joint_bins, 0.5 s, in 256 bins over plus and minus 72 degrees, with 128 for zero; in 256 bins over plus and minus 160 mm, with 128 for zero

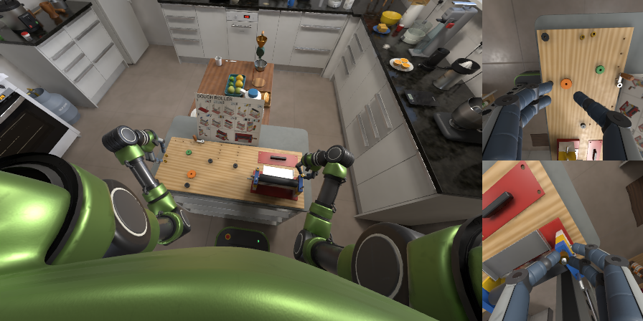R joints 15 0 112 38 -101 114, 460 -262 1073, -4 -3 -100, -46 -89 5, 13, tips 0 -12 146, 12 22 146, -12 14 148. L joints 40 3 124 29 -96 144, 426 440 1161, 0 0 -100, 99 -13 0, 32, tips 0 25 146, 12 -24 146, -12 -25 147. Torso joints 839. Base. Head 8 62. Camera 97 9 1825, 46 6 -88, 13 -99 0

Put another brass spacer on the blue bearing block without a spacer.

128 128 126 128 130 126 0 128 128 128 128 128 128 128 128 128 128 128 128 128 128 128 66 128 128 128 128 128 128 128 128 128 128 128 128 128 128 128
